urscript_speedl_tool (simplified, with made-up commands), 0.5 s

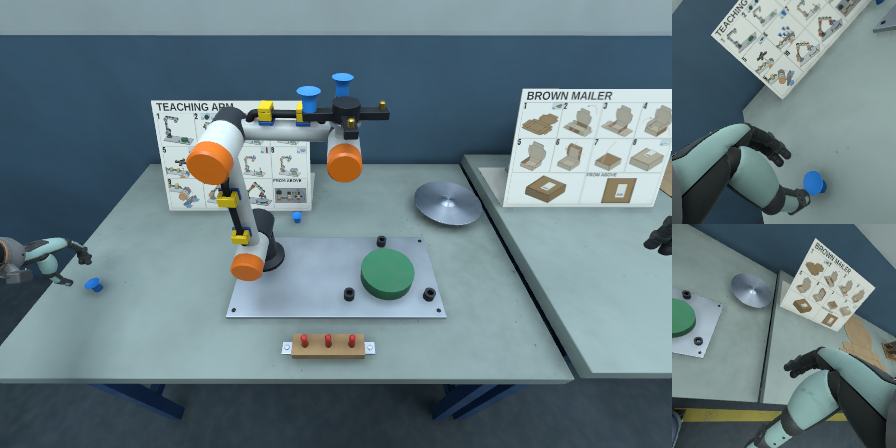R 348 228 166, -19 94 -28, 53 34 77, 81, tips 13 -10 103, 18 89 104, 3 90 105. L -551 489 334, 1 100 0, -2 0 -100, 40, tips 13 -13 104, 18 -65 105, 3 -66 105. Base. Head 0 36. Camera 555, 0 72 69, 100 0 0

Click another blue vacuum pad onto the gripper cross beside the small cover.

right: speedl(in_tool([0.000, 0.000, 0.000, 0.00, 0.00, 0.00]), a=5)
right: rq_move(0)
right: set_thumb([0.000, 0.000, 0.000])
right: set_index([0.000, 0.000, 0.000])
right: set_middle([0.000, 0.000, 0.000])
left: speedl(in_tool([-0.006, 0.000, 0.046, 0.01, 0.00, -0.02]), a=5)
left: rq_move(128)
left: set_thumb([0.000, 0.000, 0.000])
left: set_index([0.000, 0.000, 0.000])
left: set_middle([0.000, 0.000, 0.000])
set_base([0.000, 0.000, 0.000])
set_head([0.00, 0.00])
